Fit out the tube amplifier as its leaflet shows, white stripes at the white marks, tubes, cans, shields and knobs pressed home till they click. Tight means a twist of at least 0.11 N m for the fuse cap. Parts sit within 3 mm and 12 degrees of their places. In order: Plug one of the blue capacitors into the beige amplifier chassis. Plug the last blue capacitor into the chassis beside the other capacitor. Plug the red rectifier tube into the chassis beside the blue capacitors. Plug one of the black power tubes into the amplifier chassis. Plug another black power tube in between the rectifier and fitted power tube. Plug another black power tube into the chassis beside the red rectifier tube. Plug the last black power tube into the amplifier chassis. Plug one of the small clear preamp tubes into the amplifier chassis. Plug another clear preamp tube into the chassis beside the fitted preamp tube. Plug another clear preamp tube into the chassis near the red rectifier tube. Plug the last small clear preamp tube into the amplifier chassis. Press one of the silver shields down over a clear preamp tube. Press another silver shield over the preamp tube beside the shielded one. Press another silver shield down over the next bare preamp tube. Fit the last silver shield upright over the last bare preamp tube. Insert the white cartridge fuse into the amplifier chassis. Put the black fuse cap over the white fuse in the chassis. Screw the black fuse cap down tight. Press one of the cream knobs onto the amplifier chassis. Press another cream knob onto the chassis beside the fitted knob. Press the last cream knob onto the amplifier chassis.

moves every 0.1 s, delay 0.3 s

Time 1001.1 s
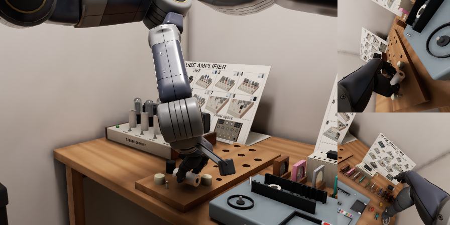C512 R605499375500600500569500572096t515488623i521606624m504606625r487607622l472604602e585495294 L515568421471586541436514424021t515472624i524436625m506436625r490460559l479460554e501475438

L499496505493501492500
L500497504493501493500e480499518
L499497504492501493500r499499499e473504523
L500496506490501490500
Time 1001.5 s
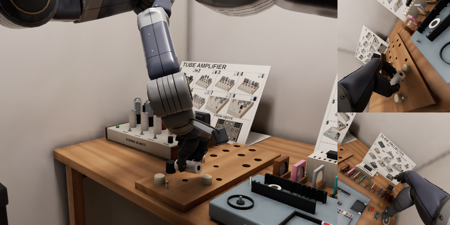C512 R605499375500600500569500573096t515488623i521606624m504606625r487607622l472604602e585495294 L516563423482594530437512424021t515472624i524436625m506436625r490459557l478459552e493469446

L500495508488501488500
L500496508488502488500e457496525
L501497508488502487500e450504525
L502498510487502487500e447505520
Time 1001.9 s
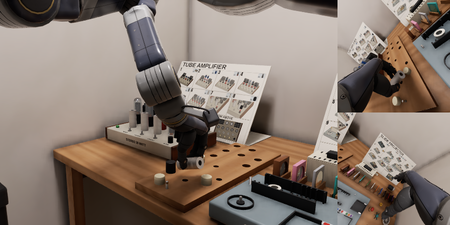C512 R605499375500600500569500572096t515488623i521606624m504606625r487607622l472604602e585495294 L517562425495599516437510423021t515472624i524436625m506436625r490458556l478458551e480468457

L502499511487502487500
L502500512487502487500e445508511
L503501512487502487500e441515508
L504501513487502487500e444516503
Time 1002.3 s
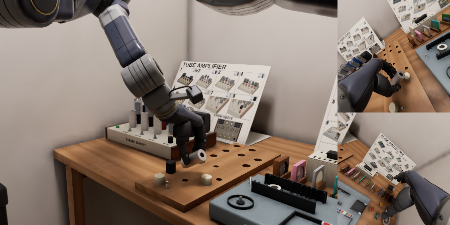C512 R605499375500600500569500572096t515488623i521606624m504606625r487607622l472604602e585495294 L519561429514599497436507423021t515472624i524436625m506436625r489458556l478458551e457470466

L504502513487502487500
L504502512487501487500
L503502511488501488500
L502501510490501490500
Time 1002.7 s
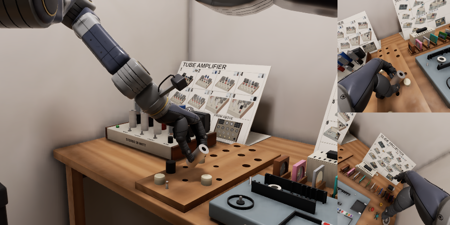C512 R605499375500600500569500573096t515488623i521606624m504606625r487607622l472604602e585495294 L521562433532592477435504425021t515472624i524436625m506436625r489458556l478458551e433477467

L502501508492501492500
L502501507493501493500
L502501507492501492500
L503503508490501490500
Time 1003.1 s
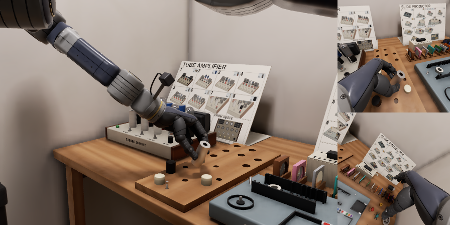C512 R605499375500600500569500572096t515488623i521606624m504606625r487607622l472604602e585495294 L523562437546580461434502425021t515472624i524436625m506436625r489458556l478458551e418486464

L503505509489502489500
L502510508489502489500
L501514505489501489500
L500513501492501492500
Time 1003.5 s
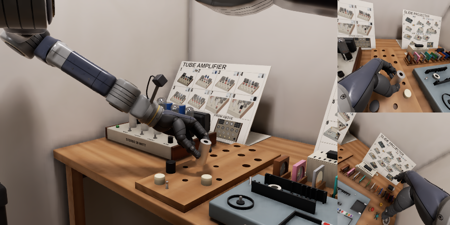C512 R605499375500600500569500572096t515488623i521606624m504606625r487607622l472604602e585495294 L526563440555567450432501427021t515472624i524436625m506436625r489458556l478458551e409498457

L499508500496500496500
L499504500498500498500
L499501499
hold
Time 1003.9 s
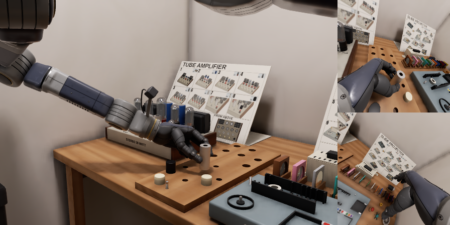C512 R605499375500600500569500572096t515488623i521606624m504606625r487607622l472604602e585495294 L526568442562551440431500428021t515472624i524436625m506436625r489458556l478458551e405512449

hold
L499502500500500501500
L499504500500500502500
L500504499
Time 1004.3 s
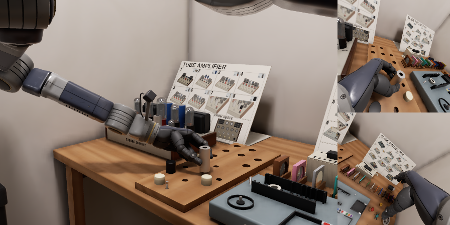C512 R605499375500600500569500572096t515488623i521606624m504606625r487607622l472604602e585495294 L526568442562550440431500428021t515472624i524436625m506436625r489458556l478458551e405512449

L500503499
hold
L499500500t502485496i499509498m500506498r500499500
Lt501495499i499503499m500502499
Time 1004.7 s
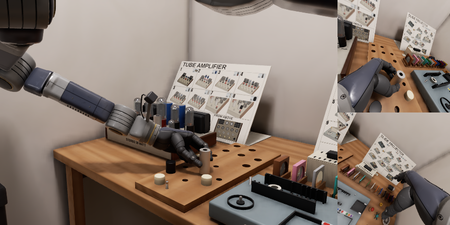C512 R605499375500600500569500572096t515488623i521606624m504606625r487607622l472604602e585495294 L526570442561551440430498428021t515472624i524436625m506436625r489458556l478458551e406512449

Lt500501500i500499500m500499500r500501500
Lt500502500i500498500m500498500r500501500
Lt500503500i500497500m500497500
Lt500504500i500496500m500496500
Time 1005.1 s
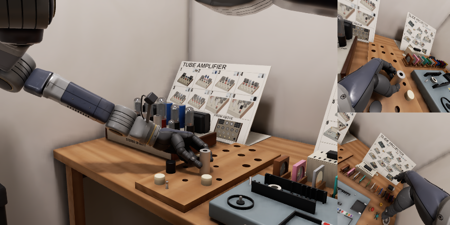C512 R605499375500600500569500572096t515488623i521606624m504606625r487607622l472604602e585495294 L526570442561551440431498428023t515473624i524435626m506435625r490457556l478458551e406512449

Lt500507500i500492500m500493500r500500503l500502504
Lm500493501r500501504l500501503
Lr500501507l501502506
Lt500501500m500498500
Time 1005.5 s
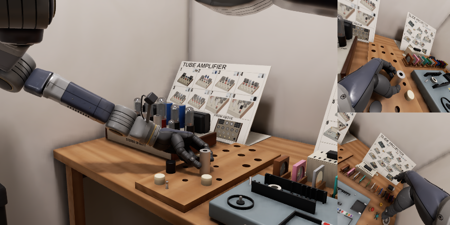C512 R605499375500600500569500572096t515488623i521606624m504606625r487607622l472604602e585495294 L526570442561551440431498428032t515477624i524430626m506431625r490458557l478459552e406512449

L499499500r500500504l500500503
L497496501r500500502l500500502
L496492502r500500502l500500502
L496485503502498504500
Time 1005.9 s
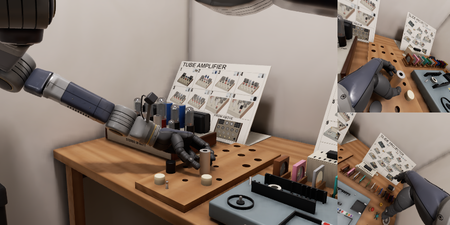C512 R605499375500600500569500572096t515488623i521606624m504606625r487607622l472604602e585495294 L526570442561551440431498428040t515481624i524426626m507426625r490459564l478461557e406512449

L496480503505497507500
L497481500506497508500r500500501
L499485498505497508500
L500487498505497507500
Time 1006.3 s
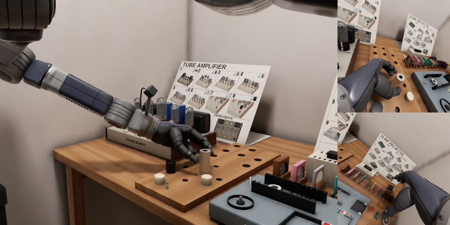C512 R605499375500600500569500572096t515488623i521606624m504606625r487607622l472604602e585495294 L525565444560557443433497426040t515481624i524426626m507426625r490459565l478461559e406503454

L500487499505497507500e521464516
L501488498506496510500e530456518
Re500500500 L502491497508495513500e539456516
L503495496510495514500e544463512
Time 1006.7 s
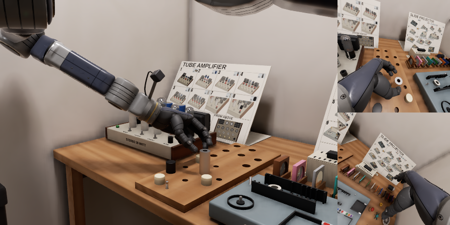C512 R605499375500600500569500572096t515488623i521606624m504606625r487607622l472604602e585495294 L524559444555568451437496423040t515481624i524426626m507426625r490459566l478461559e412487461

L503497495510495514500e544470508
L503498495509495514500e546473504
L503499496509494514500e546479501
L503499496510494514500e544486499
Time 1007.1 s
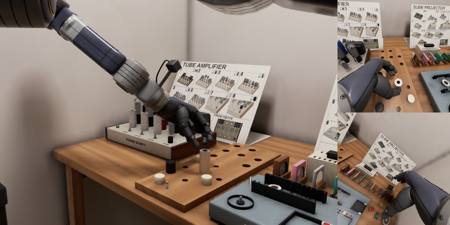C512 R605499375500600500569500572096t515488623i521606624m504606625r487607622l472604602e585495294 L525557443543584465444494417040t515481624i524426626m507426625r490459566l478461559e430471466

L503499496509495514500i500502499e543488496
L502500496507496512500t501494499i499504499m500502499r500500499
L502500497506497509500t500498500i500501500m500502500r500501500
L502499498506497508500t501493499i499503500m500503500r500500499
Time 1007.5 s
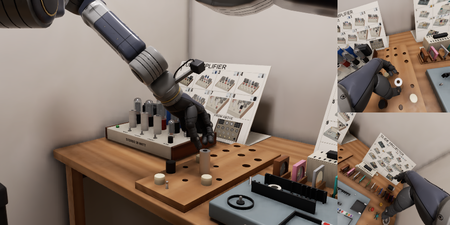C512 R605499375500600500569500572096t515488623i521606624m504606625r487607622l472604602e585495294 L526557442526595481453495412040t515481624i524426626m507426625r490459566l478461559e449463466

L501499498506497508500t501487498i499506499m500506499r500500497l501500497
L502500498506496510500t500501500i500499500m500500501r500500501l501500500
L503501497507495511500t499505501m500498501r500500501e535497487
L502500497506497509500l500500502
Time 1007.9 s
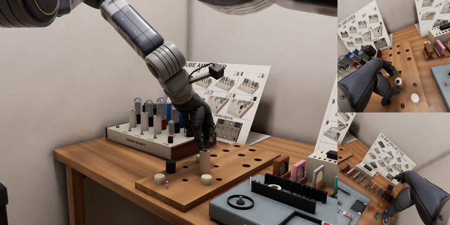C512 R605499375500600500569500572096t515488623i521606624m504606625r487607622l472604602e585495293 L527557441513599491458498409028t516473623i523431625m506430625r490460565l478461559e461461463

L500499498504498506500
L499499499
hold
L498500500
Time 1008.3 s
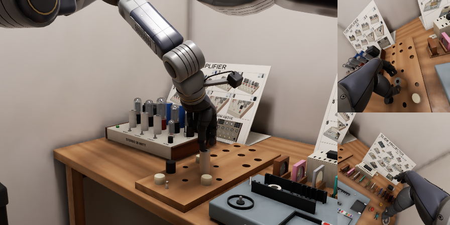C512 R605499375500600500569500572096t515488623i521606624m504606625r487607622l472604602e585495294 L528557441500600500463500407035t515478624i524428625m507428626r490460566l479461560e472460459

hold
hold
hold
L499500500
hold
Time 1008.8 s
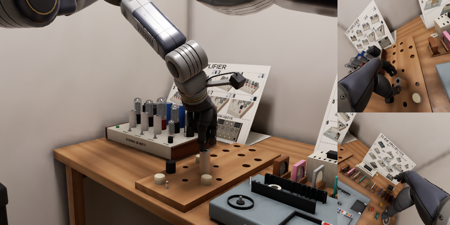C512 R605499375500600500569500572096t515488623i521606624m504606625r487607622l472604602e585495293 L528557441500600500463500407036t515478624i524427625m507428626r490460566l479461560e472460459

L498500501
hold
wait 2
L499506499
L499512499
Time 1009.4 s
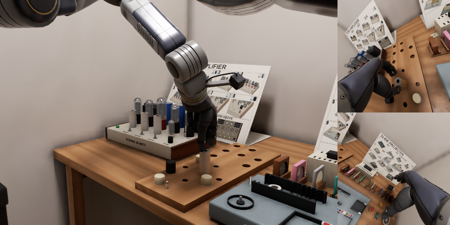C512 R605499375500600500569500572096t515488623i521606624m504606625r487607622l472604602e585495293 L527558441500600500463500407036t515478624i524427625m507428626r490460566l479461560e472460459

L499512499
L499510499
hold
L498501500
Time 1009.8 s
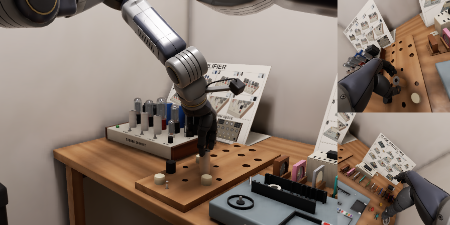C512 R605499375500600500569500572096t515488623i521606624m504606625r487607622l472604602e585495293 L527562441500600500463500407036t515478624i524427625m507428626r490460566l479461560e473463459

hold
Lt500494500i500505500m500506500
hold
Lm500506500
Lt500495500i500505500m500506500
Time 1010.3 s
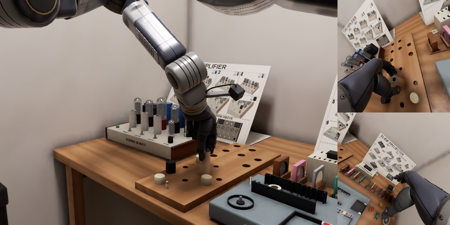C512 R605499375500600500569500572096t515488623i521606624m504606625r487607622l472604602e585495293 L527563441500600500463500407036t515478624i524428625m507428626r490460566l479461560e474465459

Lt500496500i500505500m500506500
Lt500501500m500501500
Lt500498499i500501500m500502499
Lt501490497i499502499m500505498r500500499l500500499
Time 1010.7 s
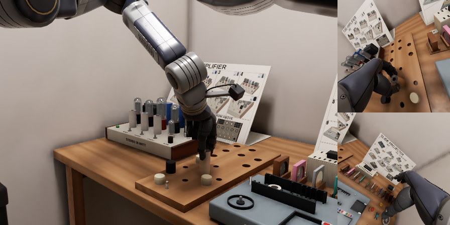C512 R605499375500600500569500572096t515488623i521606624m504606625r487607622l472604602e585495293 L527563441500600500463500407023t515472625i524434625m507435626r490460566l479461560e474465459

Lt502483495i499505498m499508497r500500497l501500497
Lt501485496m499507497
L499499500t501487497r500500497
L499498500i499506498r500500497l501500498
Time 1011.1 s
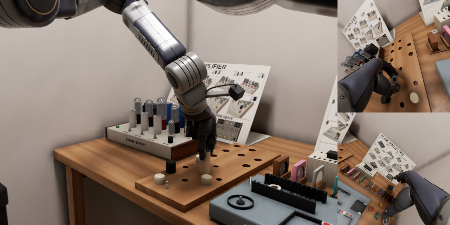C512 R605499375500600500569500572096t515488623i521606624m504606625r487607622l472604602e585495293 L527563441500600500463500407021t515472624i524435625m507436626r490460565l478461559e474465459

L499495500l501500498e500494499
L499489500r500500497l500500498e499490498
L498481501r500500497l500500498e494485499
L497471504500498500500e488479500
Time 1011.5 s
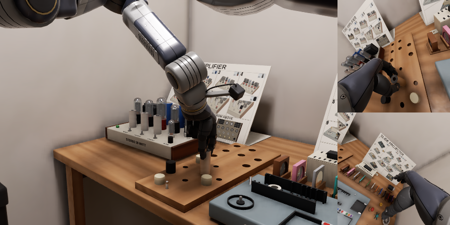C512 R605499375500600500569500572096t515488623i521606624m504606625r487607622l472604602e585495293 L527563441500600500463500407020t515471624i523435625m506437625r490460562l479461556e474464459

L495464511500494500500t500487497r500499497l500499498
L491462519500490500500e473485506
L488466527500487500500t500486496l500499498e470490507
L485474535500484500500t501485495i499507498m500507497r500499499l500499499e471497507
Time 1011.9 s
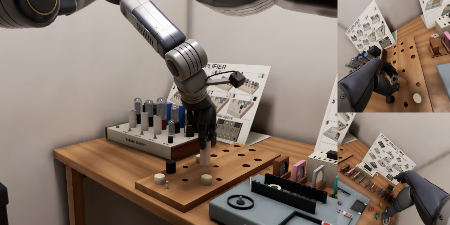C512 R605499375500600500569500572096t515488623i521606624m504606625r487607622l472604602e585495294 L527553442500600500465500406020t515471624i523435625m506437625r490460559l479461554e469455459

L484482539500483500500t500486496i499506499m500507498l500499499e472505508
L483490540500483500500t500487496r500499499l500499499e476507507
L483495540500484500500t500488497m500506498r499499499e478514508
L483498540500484500500m500507497e482515507
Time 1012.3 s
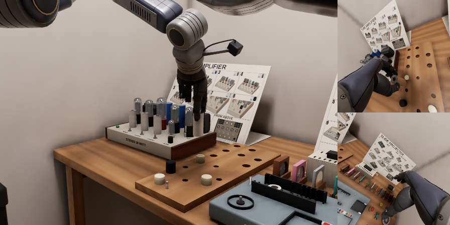C512 R605499375500600500569500572096t515488623i521606624m504606625r487607622l472604602e585495294 L522539455500600500487500401019t515470624i523435625m506437625r490459557l478459552e455453462

L482500541500483500500r499499500e486509504
L482500542501483500500e490504502
L483500540501486500500e492503501
L485501536500489500500
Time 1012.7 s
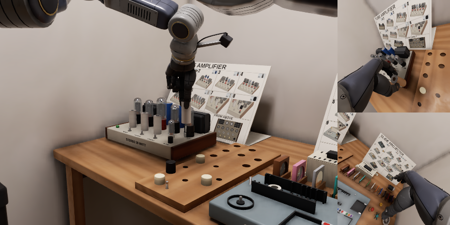C512 R605499375500600500569500572096t515488623i521606624m504606625r487607622l472604602e585495293 L515537474500600500512500401020t514471624i523435625m506437626r490458556l478458551e446458465

L488503527500492500500
L492505516501496500500
L496505508501498500500t501486496
L498502502
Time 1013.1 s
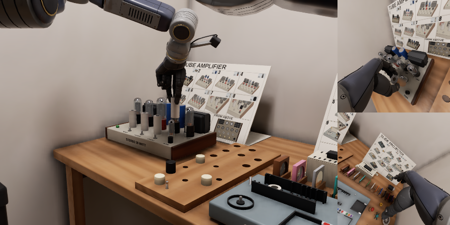C512 R605499375500600500569500572096t515488623i521606624m504606625r487607622l472604602e585495293 L508538491500600499532500405020t514471624i523435625m506437625r489457556l478458551e443460466

hold
Lt501488496
hold
hold
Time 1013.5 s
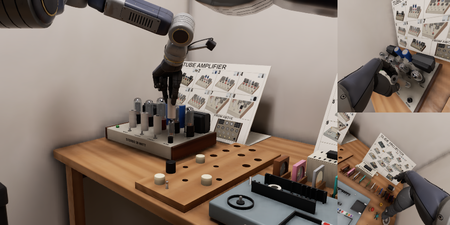C512 R605499375500600500569500572096t515488623i521606624m504606625r487607622l472604602e585495293 L507540494500600500534500406020t514471624i523435625m506437625r489457556l478458551e443461466

L499500499502500500500
L499501498503500499500
L499503498
L499504499501500500500
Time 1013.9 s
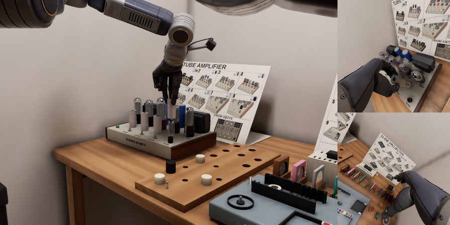C512 R605499375500600500569500572096t515488623i521606624m504606625r487607622l472604602e585495294 L507540494500600500534501406020t515471624i523435625m506437625r489457556l478458551e443461466

L499505500
L499507500
L499512499e505505501
L499516499
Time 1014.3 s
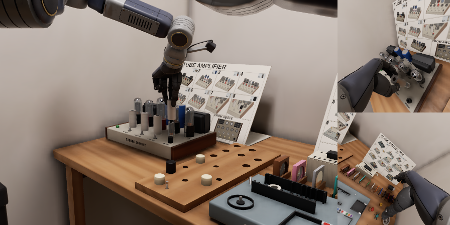C512 R605499375500600500569500572096t515488623i521606624m504606625r487607622l472604602e585495293 L507541494500600503534503406020t515471624i523435625m506437625r489457556l478458551e443462466

L499517499
L499516499
L499513500
L499510500
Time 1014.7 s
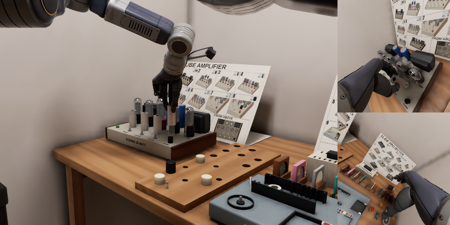C512 R605499375500600500569500572096t515488623i521606624m504606625r487607622l472604602e585495293 L507547494500600503534503406020t515471624i523435625m506437625r489457556l478458551e445465467

L499506499
L499504499
L499503500
L499503500
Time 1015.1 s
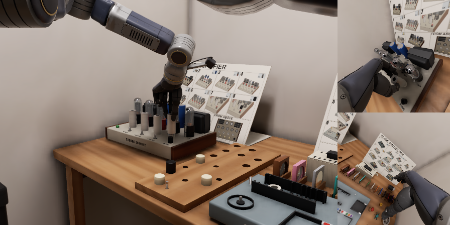C512 R605499375500600500569500572096t515488623i521606624m504606625r487607622l472604602e585495293 L507553494500600503534503406020t515471624i523435625m506437625r489457556l478458551e445469467

L499502499
hold
hold
hold
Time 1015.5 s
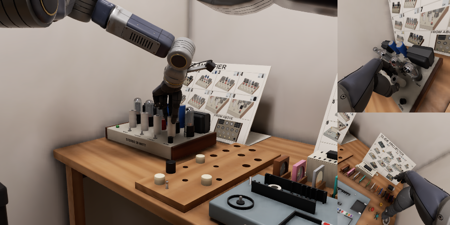C512 R605499375500600500569500572096t515488623i521606624m504606625r487607622l472604602e585495293 L507555494500600503534503406020t515471624i523435625m506437625r489457556l478458551e446470467

hold
L499501500t500485496i499508497m500507497
L499502500t501477492i499512496m500511495e502500500
L499505499t502475492i498513496m500512495e503502500
L499507499t503474491e504504500
L499509499t503473490i498513495m500513494
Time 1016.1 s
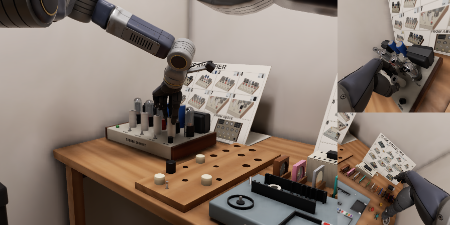C512 R605499375500600500569500572096t515488623i521606624m504606625r487607622l472604602e585495293 L507555494500600503534503406019t514471624i523436625m506437625r489457556l478458551e446470467

L499511499t504470488i498515495m500515494
L499511499t505467486i498517494m499516493
Lt505464484i497517494m499516493
Lt506464484i497516494m499517492
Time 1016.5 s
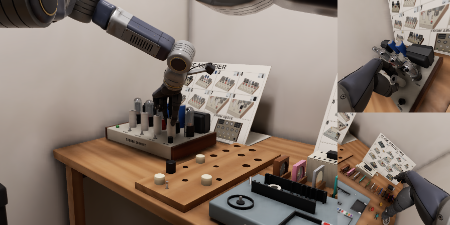C512 R605499375500600500569500572096t515488623i521606624m504606625r487607622l472604602e585495294 L507556494500600504534504406018t513470624i524437625m506437625r489457556l478458551e447471467

hold
hold
L499505499
L499501499
L499498499
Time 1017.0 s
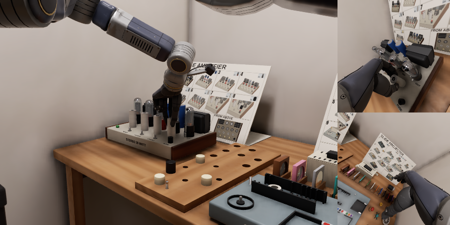C512 R605499375500600500569500573096t515488623i521606624m504606625r487607622l472604602e585495294 L507557494500600504535504406018t513470624i524437624m507438625r489457556l478458551e447471467

L499496499
hold
Lt506468486i498515495m498516493r500499499
Lt505469487i498514495
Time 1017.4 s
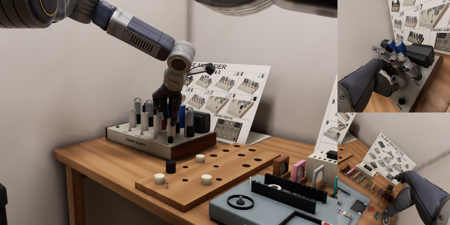C512 R605500375500600500569500573096t515488623i521606624m504606625r487607622l472604602e585495294 L507556494500600503534503406018t513470624i524437625m507437625r489457556l478458551e446470467

Lt505468486i497515495
Lt504474490i497512496m500513494
Lt501491498i499504499m501504499
Lt500501500i501500500m501499500
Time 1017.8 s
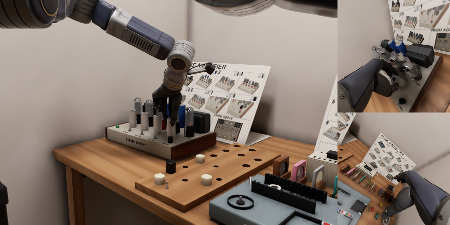C512 R605499375500600500569500572096t515488623i521606624m504606625r487607622l472604602e585495293 L507556494500600503534503406018t513470624i524437625m505438625r490457556l478458551e446470467

Lt500502500i501498500m501498500
Lt500503500i500497500m500497500
Lt500503500i500496500m500496500
Lt501506500i500494500m500494500r500500503l500501504
Lt502504500i500497500r500502506l500501503
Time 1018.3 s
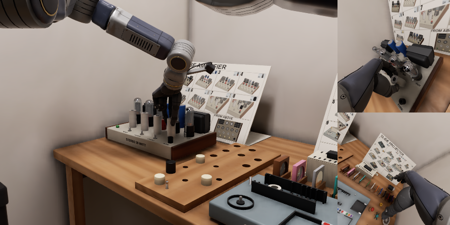C512 R605499375500600500569500572096t515488623i521606624m504606625r487607622l472604602e585495293 L507556494500600503534503406023t513473624i525434625m506435625r490457556l478458551e446470467

Li499498500r501504506l501502506
Lr500502505l501501502
L499498499r500499503l500500502
L499493500498500500500r500499503l500500502
